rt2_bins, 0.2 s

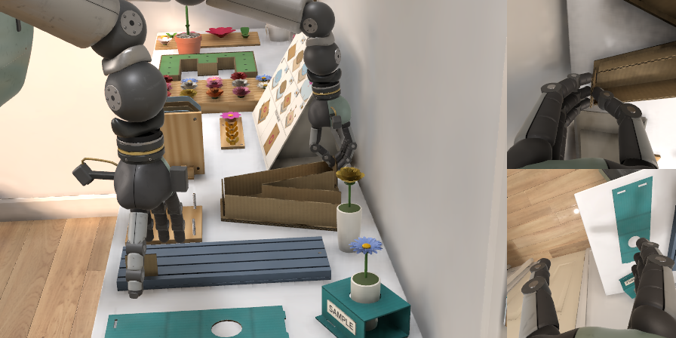R 475 -361 225, 0 0 -100, 0 100 0, 126, tips 0 -75 145, 23 74 147, 0 74 147, -23 74 147. L 681 382 71, 12 2 -99, -98 -18 -13, 0, tips 0 9 144, 23 -7 146, 0 -6 147, -23 -6 146. Camera 776 -1331 771, -15 91 -39, 99 15 -3

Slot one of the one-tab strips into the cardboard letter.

0 128 128 128 128 128 128 0 128 128 128 128 128 128 128 128 128 128 128 128 127 128 126 128 128 128 255 128 128 128 128 128 128 128 128 128 128 128 128
